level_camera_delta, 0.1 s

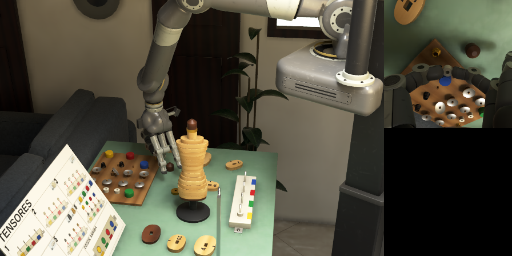R -137 934 1641, 0 100 0, 56 1 -83, 12, tips 0 -20 158, 30 109 170, 0 16 159, -30 102 173. Base. Camera 981, -1 45 89, 100 1 0

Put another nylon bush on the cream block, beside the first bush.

R530482483500499500488t500503499i500503498m500496499r500498500 B500500500
